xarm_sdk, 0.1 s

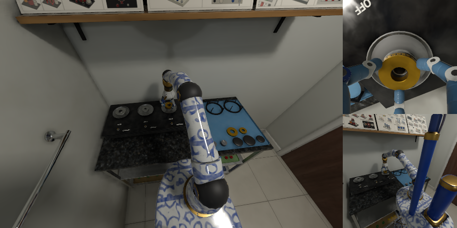R 659 74 122, 1 -1 -100, 87 50 0, 59, tips 0 -39 146, 33 18 146, -32 18 146. Base. Camera 17 141 761, 64 -9 -76, -13 -99 0
arm.set_servo_cartesian([658.8, 74.2, 121.9, 180.0, 0.7, 120.0])
arm.set_gripper_position(354)
arm.move_thumb(0.0, -38.8, 145.8)
arm.move_index(32.7, 18.2, 146.0)
arm.move_middle(-32.1, 17.6, 146.1)
base.move(0.0, 0.0, 0.0)

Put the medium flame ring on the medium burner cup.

arm.set_servo_cartesian([658.9, 74.3, 116.6, 180.0, 0.7, 120.0])
arm.set_gripper_position(266)
arm.move_thumb(0.0, -30.1, 143.7)
arm.move_index(21.6, 10.5, 143.0)
arm.move_middle(-20.8, 11.5, 142.8)
base.move(0.0, -0.1, 0.0)
